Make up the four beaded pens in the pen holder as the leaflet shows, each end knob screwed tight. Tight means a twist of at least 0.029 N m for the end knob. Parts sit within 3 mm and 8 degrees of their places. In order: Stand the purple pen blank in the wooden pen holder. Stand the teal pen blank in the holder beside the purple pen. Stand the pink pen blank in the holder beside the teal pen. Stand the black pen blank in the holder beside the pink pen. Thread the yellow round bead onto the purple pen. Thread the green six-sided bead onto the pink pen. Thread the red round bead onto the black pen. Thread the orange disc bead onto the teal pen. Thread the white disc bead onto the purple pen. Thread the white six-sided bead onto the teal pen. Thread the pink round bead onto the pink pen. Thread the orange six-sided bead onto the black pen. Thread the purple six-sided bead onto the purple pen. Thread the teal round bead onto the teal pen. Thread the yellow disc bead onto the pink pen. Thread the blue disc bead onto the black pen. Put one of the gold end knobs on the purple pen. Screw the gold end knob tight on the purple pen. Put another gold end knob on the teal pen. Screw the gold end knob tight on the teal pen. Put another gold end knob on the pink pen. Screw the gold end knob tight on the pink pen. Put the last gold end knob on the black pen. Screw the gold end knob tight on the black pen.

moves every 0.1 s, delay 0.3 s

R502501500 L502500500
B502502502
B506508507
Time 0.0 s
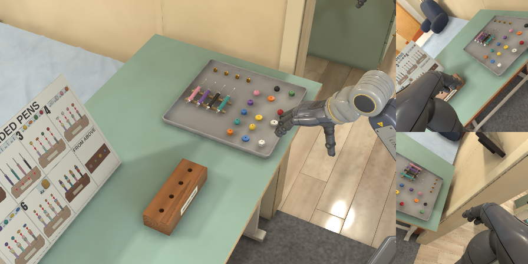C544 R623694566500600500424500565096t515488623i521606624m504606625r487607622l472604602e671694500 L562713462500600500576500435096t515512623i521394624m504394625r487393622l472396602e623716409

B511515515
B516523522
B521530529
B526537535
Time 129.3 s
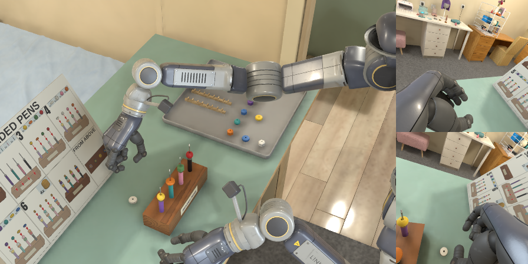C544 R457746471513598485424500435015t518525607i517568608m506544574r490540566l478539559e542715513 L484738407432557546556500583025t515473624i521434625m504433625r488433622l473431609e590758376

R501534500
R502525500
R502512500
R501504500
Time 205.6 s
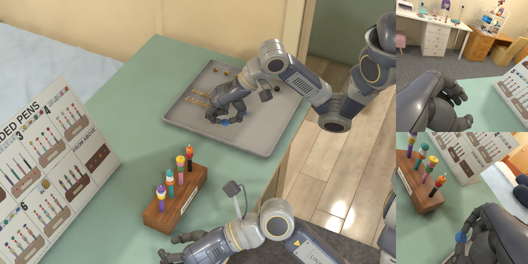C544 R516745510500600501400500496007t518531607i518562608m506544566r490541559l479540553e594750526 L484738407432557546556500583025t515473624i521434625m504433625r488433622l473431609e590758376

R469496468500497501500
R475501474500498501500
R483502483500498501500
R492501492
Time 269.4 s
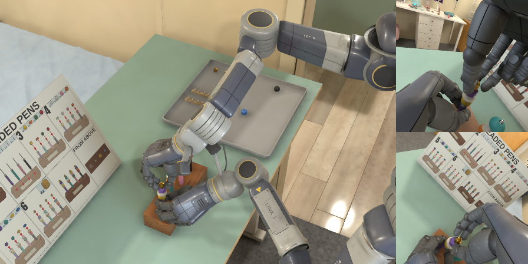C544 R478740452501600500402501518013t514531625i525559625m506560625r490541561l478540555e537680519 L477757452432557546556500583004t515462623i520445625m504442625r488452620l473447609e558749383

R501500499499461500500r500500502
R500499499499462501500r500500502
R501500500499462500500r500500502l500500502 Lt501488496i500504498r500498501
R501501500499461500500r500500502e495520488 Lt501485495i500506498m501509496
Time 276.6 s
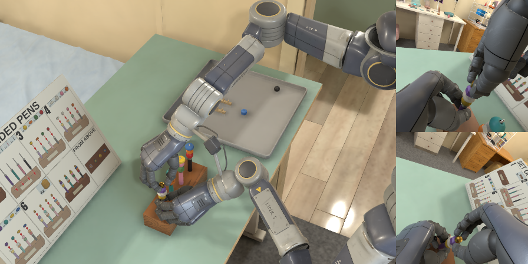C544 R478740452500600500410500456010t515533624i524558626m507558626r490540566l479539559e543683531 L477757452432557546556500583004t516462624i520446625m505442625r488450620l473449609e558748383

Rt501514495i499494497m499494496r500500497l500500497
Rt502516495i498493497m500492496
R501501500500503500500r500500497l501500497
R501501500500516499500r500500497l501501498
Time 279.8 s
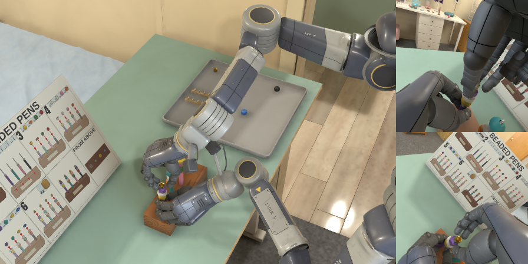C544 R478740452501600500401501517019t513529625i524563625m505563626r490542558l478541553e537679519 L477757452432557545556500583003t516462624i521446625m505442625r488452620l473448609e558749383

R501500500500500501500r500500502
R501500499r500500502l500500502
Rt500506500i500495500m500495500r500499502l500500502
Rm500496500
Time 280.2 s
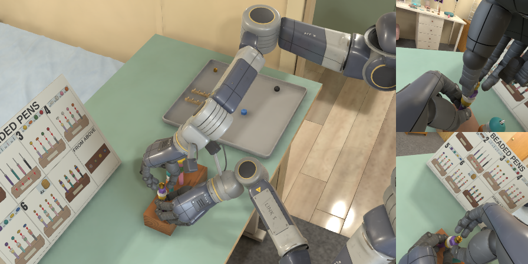C544 R478739452501600500401501517019t515530625i524564625m506564626r490541564l479538557e537679519 L477757452432557546556500583003t516462624i521446625m504442625r488452620l473449609e558749383

Ri500495500m500496500
Rt500505500i500495500m500495500
Rt500500499i500495500
Ri500495500m500495500
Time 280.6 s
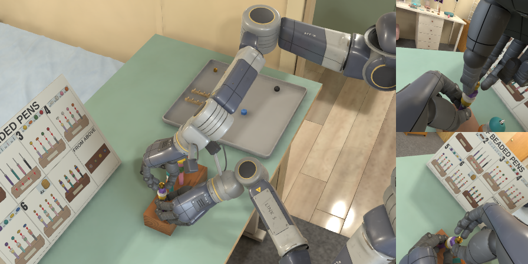C544 R478739452500600500401500517015t515532625i524562625m506562625r490540566l479539559e537679519 L477757452432557546556500583003t516462624i521446625m504442625r488452620l473449609e558749383

Ri500495500m500495500
Rt501508498i499498499m500499499r500500499l500500499
Rt502514497i498497498m500498498r500500497l501500498 Lt500484494r501500500l499499500
Rt502519495i498496498m500496497l501500497
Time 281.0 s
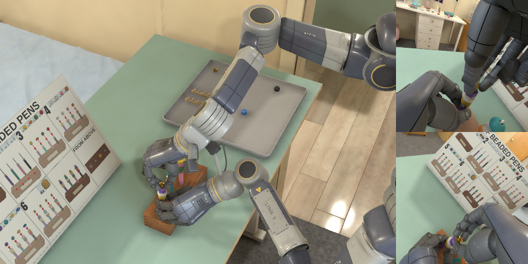C544 R478739452500600500401500517007t515534624i524556626m506556625r490540566l479539560e537679519 L477757452432557546556500583003t516462624i521446625m504442625r488452620l473449609e558749383

R502500500500508501500t502516495i498494497m500494497r500500497
R501500500500524501500r500500497l501500497e493499478 Lt499484494r500499501l501500500
R501501500500535500500i499492497r500500497 Ll500500501
R501501499501538500500i499493498r500500497l501501498e491502461
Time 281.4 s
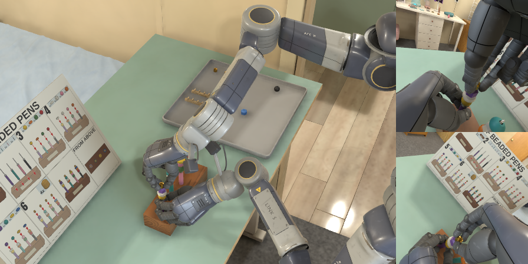C544 R478739452500600500401500517004t515537624i524556626m506556625r490540564l479539558e537679519 L477757452432557546556500583003t516462624i521446625m505442625r488452620l473448609e558749383

R501501500501538500500r500500497l500500498
R501500500500538500500e495504460
R501500501500538500500i498495498m499492496r500501497l500500498
R501500501500538500500 Lt501484494l500501499
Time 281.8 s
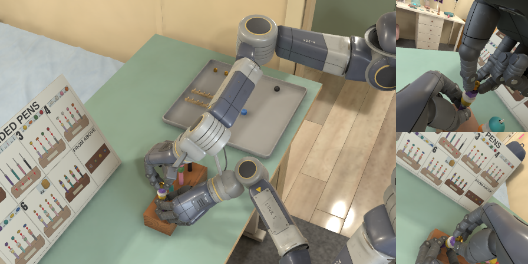C544 R478739452499600500418500558003t513537624i524554625m507557625r490540561l479539555e534680507 L477756452432557546556500583003t515462624i521446625m505442626r488452620l473448609e558749383

R502501500500529499500t507514495i499496498
R502501500500514499500t509514496m499491496r500501499l500501499
hold
hold
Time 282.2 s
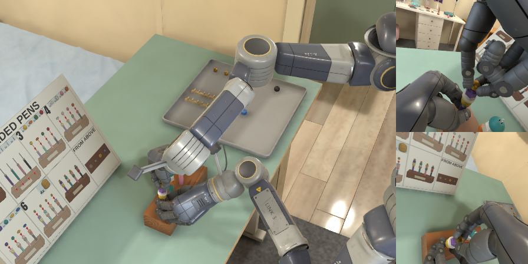C544 R478739452499600500457500590003t511537624i524553625m507558625r490540558l479539553e533683490 L477756452432557546556500583003t515462624i521446625m505442626r488452620l473448610e557749383

Rt509513496r499501499l500501499
hold
R501500500t504507498i499498499m500496498r500501500 Lt500492497i500502499m500506497r500499500
Rt499500500i500499500m500501500r501499501l500499501 Lt499500500i500501500m500501500r500500501
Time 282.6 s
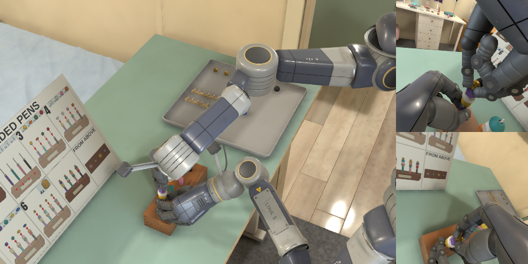C544 R478740452500600500475500597002t512538624i524553625m506557625r490541557l479540552e533684486 L477756452432557546556500583003t515462624i521446625m505442626r488452620l473449609e558749383

Rt499498500i500501500m500502500 Lt500501500i500498500m500498500r500498500l500498500
Rt500497500i500503500m500502500 Lt500502500i500497500m500497500r500497500l500497500
Rt501496500i500505500m500503500 Lt500503500i500496500m500496500r500495500l500495500
Rt501493500i500509500m500506500r500500502l501500502 Lt500507500i500490500m500493500r499486501l498489500
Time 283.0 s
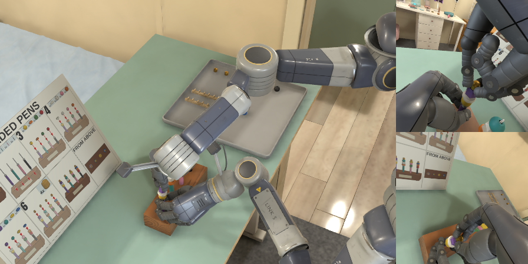C544 R478740452500600500475500597003t512538624i525554625m506558625r490542557l478541551e533684486 L477757452432557546556500583005t515463624i521446625m504442626r488452620l473449609e558749383

Rt502494500i500509500m500506500r499499504 Lt500508500r500488501l499490500
Rt502496500i499506500m500503500l501499505 Lt500506500i500493500r500489501l500492501
Rt502498500m500499500r499500506l500499503 Lr500493501l500492501
Rm500499500r500501504 Lm500500499
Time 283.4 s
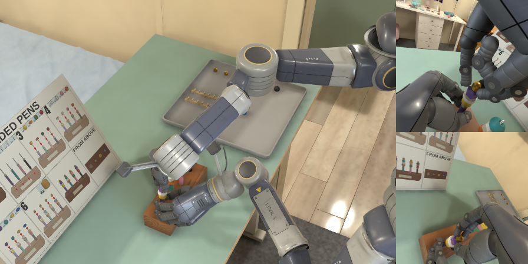C544 R478739452500600500475500597012t512533624i525559625m506562625r491541558l478540552e533684486 L477756452432557546556500583013t515467624i521441625m504437626r488447620l473443609e558749383

R501494501t501500500r500501503l500500502 L505498498i500499500
R501483501r500500502e500486498 L511493494
R506478511500498501500e499484515 L519488495
R512481529500495501500l500500502e500482540 L527484503500499500500
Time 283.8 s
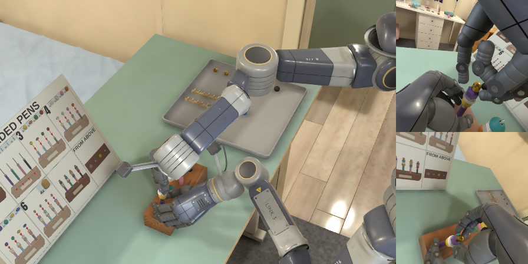C544 R478739451500600500475500597020t514530624i524565625m506565625r490540563l479539556e533684486 L477756452432557546556500583024t515473624i521435625m504433626r488435621l473433610e558749383

R517488545500493500500e505473555 L525489516
R519496553500493500500e511471558 L515501531500498500500
R520500555500493500500e516480559 L502510532t500499500
R520501553500492499500e520488557 L492513521
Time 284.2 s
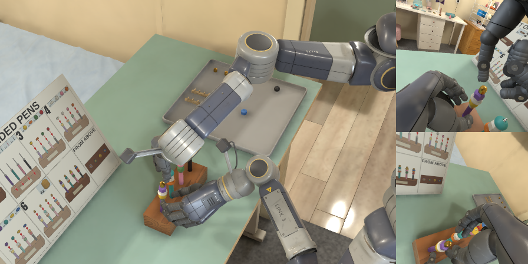C544 R480732457499600500472500596020t514530624i524565625m506565625r490540566l479539558e533677495 L484751450432557546555500583025t515473624i521434625m504433625r488434621l472431610e560750383

R520501551500491499500e524491554 L489512510
R521500550500492499500e529492552 L491509505
R521501551500492500500e534492549 L494506503t500495500i500504500m500504500r500504500l500506500
R520504551501492500500e538495547
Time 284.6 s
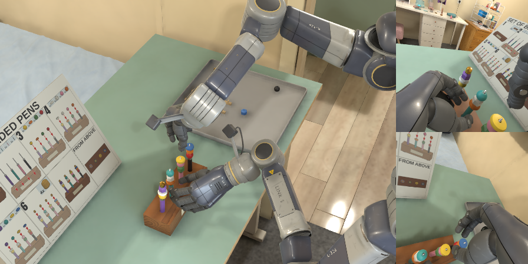C544 R489731480499600500461500592020t515530624i524565625m506565625r490540566l478539560e540668521 L486754462431557544554500584024t515473624i521434625m504433625r488434621l472431610e555748391

R520507551501492500500e541499543 Lt500495500i500504500r500505500l500506500
R519511550500492500500e544511542 Lt500495500i500504500m500504500r500505500l499506500
R519514549500491500500e547517539 Lt500496500i500504500m499504500r500505500l499506500
R519517549500492500500e549511532 Lt500496500i500504500m499504500r500505500l499506500
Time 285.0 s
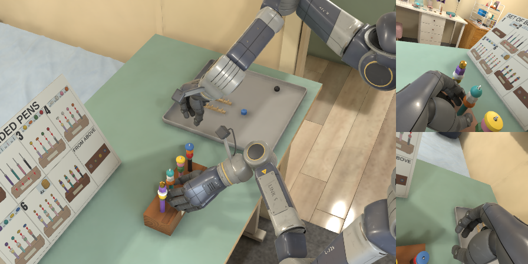C544 R497731503499600500449500586020t515530624i524565625m506565625r490540566l478539560e554665543 L483756464431557544554500584018t515469624i521436625m504436625r488436621l473435610e553747392

R519519548500492500500e551506526 Lt500495500i500504500m500499500r500505500l499506500
R519520547500492500500e550506520 L502501498t500495500i500505500r500505500l499505500
R518519547501492500500e550506516 Lt500496498i499502499m500502499r500502500l499500500
R519520548501492500500e548508511 Lt501489495i499506497m500505499
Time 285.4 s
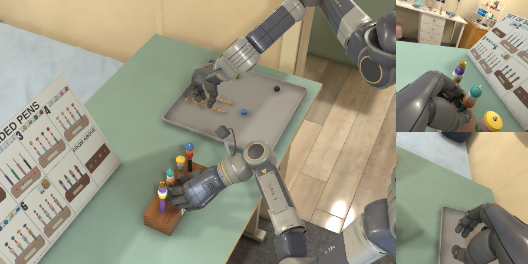C544 R506737525500600500439500579020t515530624i524565625m506565625r490540566l478539560e575670559 L483756464431557544554500584010t515465625i521441625m504440625r488442621l473442610e553747392

R519520548500492501500e548506507 Lt502482492i499510495m500506498
R518519547500492501500e545505504 Lt502481492
R518519547500492500500e538505501 Ll499500500
R519519548500492500500e534504499 Lt502484494m501506498
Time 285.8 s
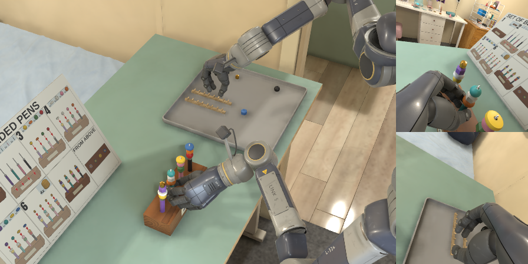C544 R514746546500600500429500571020t515530624i524565625m506565625r490540566l478539560e598673567 L483756464431557544554500584007t515463624i521442625m504440625r488446622l473445609e554747392

R519520548500492501500e529503498 L501501499
R519520547500492501500e521501497
R518519547501492500500
R518518547501492500500
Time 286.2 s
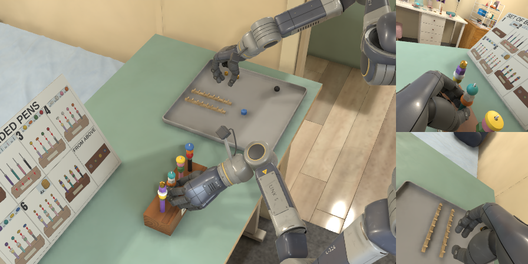C544 R520753564500600500422500562020t515530624i524565625m506565625r490540566l478539560e615675567 L483756464431557544554500584005t515460623i521442625m504439625r488446622l473444609e554747392

R516516541500492500500
R512512530501494501500
R508508517501496501500e503509500
Re501503500 Lm500507497
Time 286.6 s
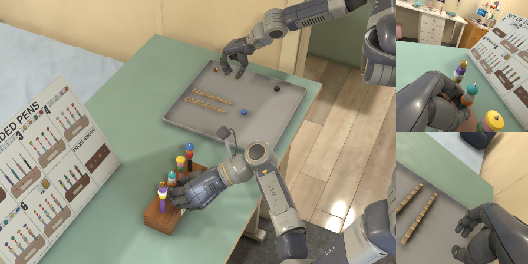C544 R529763588500600499414500551020t515530624i524565625m506565625r490540566l478539560e622677566 L484757464431557544554500584005t515461623i521442625m505439625r488446622l473445609e554747392

hold
hold
R501500499
hold
